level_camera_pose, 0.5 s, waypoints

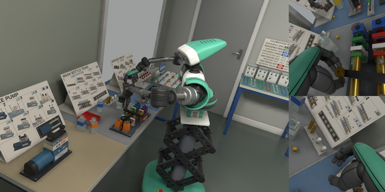R 4 745 1806, 1 100 1, -99 1 -13, 29, tips 15 25 124, 24 68 126, 6 69 125, -10 41 66, -21 39 60. L -2 788 1470, -1 100 0, 19 0 -98, 23, tips 17 -29 123, 24 -67 125, 5 -65 125, -10 -43 56, -22 -42 51. Base. Camera 882, 7 42 91, 99 -17 0
R501686701501600501401501487029t500500500i500500500m500500500r500500500l500500500 L500697618499600500519500402023t500500500i500500500m500500500r500500500l500500500 B500500500

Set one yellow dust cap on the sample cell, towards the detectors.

R500686705501600501405501469019t500505500i500495499m500495500l500499500 L500695617499600500519500402020i500504500
